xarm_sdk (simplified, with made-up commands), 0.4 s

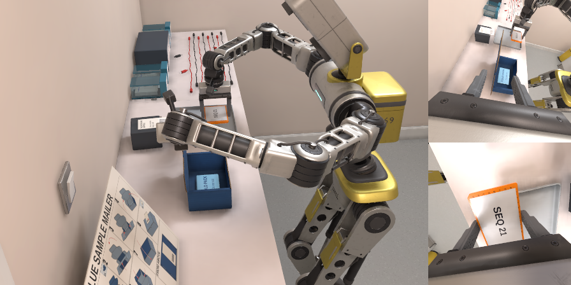R 411 -290 983, 0 0 -100, 100 -1 0, 85. L 525 195 1184, -1 -82 -57, -100 0 0, 52. Base. Camera 485 1296 1823, -3 -85 -52, -100 6 -4
right.set_servo_cartesian([410.9, -290.1, 983.3, -179.8, -0.1, 89.6])
right.set_gripper_position(654)
left.set_servo_cartesian([524.8, 195.2, 1183.9, 179.7, -55.2, -90.0])
left.set_gripper_position(405)
base.move(0.0, 0.0, 0.0)

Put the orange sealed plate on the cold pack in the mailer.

right.set_servo_cartesian([427.5, -197.7, 1005.1, -179.8, -0.2, 89.6])
right.set_gripper_position(638)
left.set_servo_cartesian([524.9, 195.3, 1183.7, 179.7, -55.2, -90.0])
base.move(-0.1, -0.1, 0.0)
